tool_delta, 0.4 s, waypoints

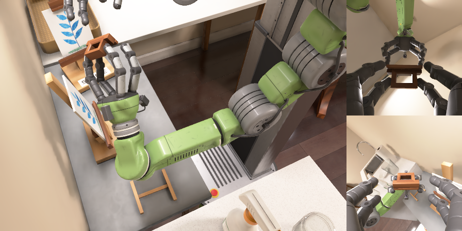R -167 366 521, 7 48 -88, -79 56 24, 89, tips 18 -53 146, 18 52 147, -18 52 147, -18 -52 147. L -145 434 454, -24 -69 69, -80 54 26, 66, tips 18 41 146, 18 -41 146, -18 -30 151, -18 30 151. Base. Camera 815, 0 83 56, 100 0 0

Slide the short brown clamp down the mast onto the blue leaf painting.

R499500500500500500501t500501500i500500500m500500500r500499500 L497496509496515499501t500500500i500500500m500515498r500486497 B500500500
